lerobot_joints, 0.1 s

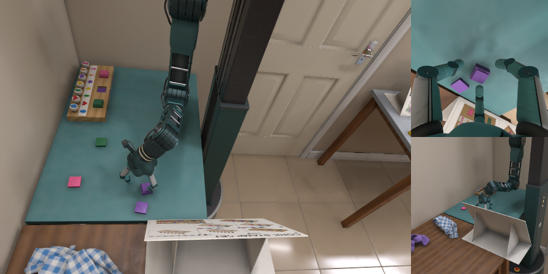R joints -82 -1 112 -38 -93 -119, 190 295 50, 1 -1 -100, -97 -23 -1, 68, tips 0 -42 152, 37 21 153, -37 21 153. Torso joints 709. Base. Camera 129 788 919, -16 -62 -77, -99 5 16
{"j1.pos": -82.2, "j2.pos": -1.4, "j3.pos": 111.9, "j4.pos": -37.7, "j5.pos": -93.4, "j6.pos": -119.3, "grip.pos": 46, "thumb_x.pos": 0.0, "thumb_y.pos": -42.4, "thumb_z.pos": 152.0, "index_x.pos": 37.0, "index_y.pos": 21.3, "index_z.pos": 152.8, "middle_x.pos": -36.8, "middle_y.pos": 21.3, "middle_z.pos": 152.8, "t1.pos": 708.8, "forward.pos": 0.0, "left.pos": 0.0, "turn_left.pos": 0.0}

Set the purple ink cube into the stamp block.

{"j1.pos": -84.2, "j2.pos": 0.7, "j3.pos": 108.4, "j4.pos": -37.1, "j5.pos": -92.1, "j6.pos": -118.0, "grip.pos": 46, "thumb_x.pos": 0.0, "thumb_y.pos": -42.5, "thumb_z.pos": 152.0, "index_x.pos": 36.7, "index_y.pos": 21.6, "index_z.pos": 152.9, "middle_x.pos": -36.7, "middle_y.pos": 21.2, "middle_z.pos": 152.9, "t1.pos": 708.8, "forward.pos": -0.1, "left.pos": -0.1, "turn_left.pos": 0.0}
